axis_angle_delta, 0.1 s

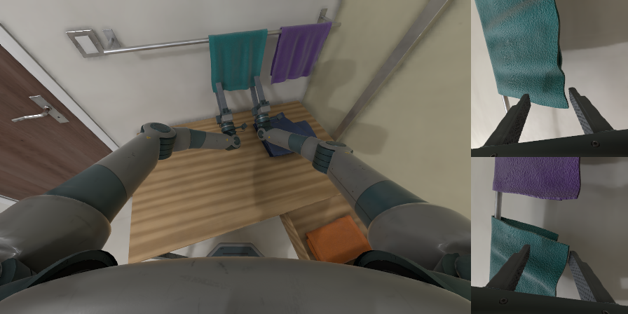R 885 -94 1055, 77 24 59, 56 17 -81, 70. L 820 81 1060, 77 24 59, 56 17 -81, 70. Base. Head 0 54. Camera 130 -1 1483, 58 0 -82, 0 -100 0

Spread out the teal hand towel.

right position: 0.1 0.0 0.0; rotation: -0.32 0.62 -0.72 0.1; gripper: 5.6
left position: -0.1 0.0 0.1; gripper: 5.6
base: 0.0 0.0 0.0
head: 0.0 -0.1
